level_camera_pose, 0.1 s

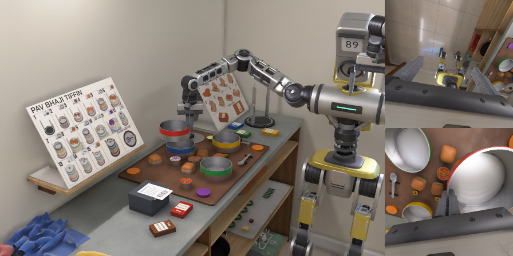R -13 744 1792, -1 100 0, -99 -1 -11, 3. L 563 421 1295, 0 100 0, -87 0 49, 110. Base. Camera 928, 0 38 92, 100 0 0
R497686698499600500401499489003 L641605574500600500413500549110 B500500500

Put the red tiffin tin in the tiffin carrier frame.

R500681709500600500400500491000
